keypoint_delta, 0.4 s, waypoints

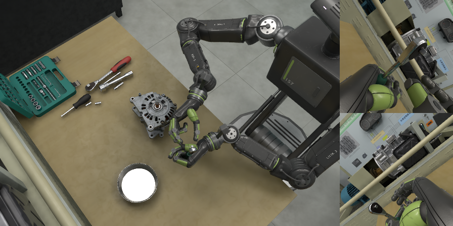R 50 967 425, 19 21 -96, -98 -2 -20, 34, tips 15 22 124, 23 72 125, 6 71 126, -10 40 66, -21 39 60. L -15 1032 408, -98 -4 18, 19 -13 97, 0, tips 26 -67 106, 21 -44 62, 5 -40 64, -10 -36 59, -18 -33 50. Camera 1968, -1 88 47, 100 1 0

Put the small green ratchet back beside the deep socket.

R511504465493509500502501501t500500500i500499500m500500500l500500500 L501499500500500500500500500t501483485i499505499m500500499r499498498l502497499
